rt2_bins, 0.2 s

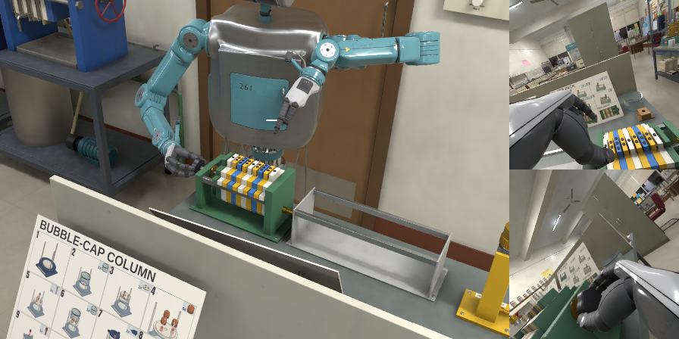R 485 -93 104, 25 97 1, 97 -25 5, 44, tips 14 16 124, 21 74 125, 4 75 125. L 504 154 289, 18 -37 -91, -98 -4 -17, 42, tips 15 -8 124, 15 -85 126, 6 -43 74. Base. Camera 1773 429 961, -82 -22 -53, -27 96 2

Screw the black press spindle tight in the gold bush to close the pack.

0 129 128 127 153 214 134 177 128 128 128 128 128 128 128 128 128 128 128 128 128 128 128 144 128 128 128 128 128 128 128 128 128 128 128 128
